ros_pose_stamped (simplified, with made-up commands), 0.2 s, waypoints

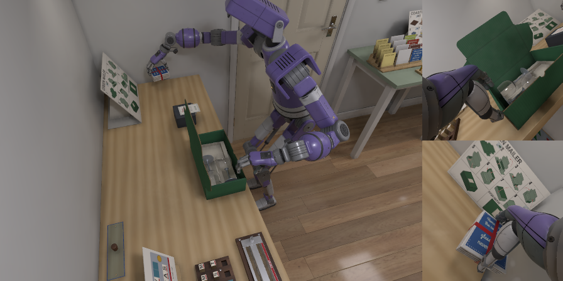R 583 -518 924, 2 -12 -99, 98 20 -1, 96, tips 16 -12 123, 21 109 122, 4 108 124, -12 108 120. L 337 411 944, 39 -13 -91, -86 28 -42, 65, tips 15 -7 124, 21 -87 125, 4 -87 126, -13 -88 122. Base. Camera 651 1043 1820, -17 -68 -71, -96 27 -2
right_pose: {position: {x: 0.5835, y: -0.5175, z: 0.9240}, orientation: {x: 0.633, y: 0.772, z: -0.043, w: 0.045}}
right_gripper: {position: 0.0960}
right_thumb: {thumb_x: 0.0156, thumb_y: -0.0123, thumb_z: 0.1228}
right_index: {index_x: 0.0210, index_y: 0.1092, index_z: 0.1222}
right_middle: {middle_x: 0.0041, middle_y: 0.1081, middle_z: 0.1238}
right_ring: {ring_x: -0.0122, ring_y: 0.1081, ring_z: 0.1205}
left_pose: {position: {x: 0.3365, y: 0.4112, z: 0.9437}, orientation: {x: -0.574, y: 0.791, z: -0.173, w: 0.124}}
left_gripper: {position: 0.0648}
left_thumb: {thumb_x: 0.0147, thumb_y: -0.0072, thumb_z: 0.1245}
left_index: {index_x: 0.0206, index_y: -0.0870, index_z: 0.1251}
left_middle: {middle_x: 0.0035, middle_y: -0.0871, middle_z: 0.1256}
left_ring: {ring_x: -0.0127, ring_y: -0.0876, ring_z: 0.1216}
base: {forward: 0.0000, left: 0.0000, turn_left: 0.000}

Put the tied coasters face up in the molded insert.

right_pose: {position: {x: 0.5841, y: -0.5166, z: 0.9266}, orientation: {x: 0.633, y: 0.772, z: -0.042, w: 0.045}}
right_gripper: {position: 0.0914}
right_thumb: {thumb_x: 0.0150, thumb_y: 0.0283, thumb_z: 0.1257}
right_index: {index_x: 0.0201, index_y: 0.0862, index_z: 0.1275}
right_middle: {middle_x: 0.0041, middle_y: 0.0957, middle_z: 0.1251}
right_ring: {ring_x: -0.0122, ring_y: 0.1035, ring_z: 0.1217}
left_pose: {position: {x: 0.3362, y: 0.4113, z: 0.9436}, orientation: {x: -0.574, y: 0.791, z: -0.173, w: 0.124}}
left_gripper: {position: 0.0647}
left_thumb: {thumb_x: 0.0149, thumb_y: -0.0075, thumb_z: 0.1249}
left_middle: {middle_x: 0.0036, middle_y: -0.0873, middle_z: 0.1256}
left_ring: {ring_x: -0.0122, ring_y: -0.0877, ring_z: 0.1217}
base: {forward: 0.0000, left: 0.0001, turn_left: 0.000}
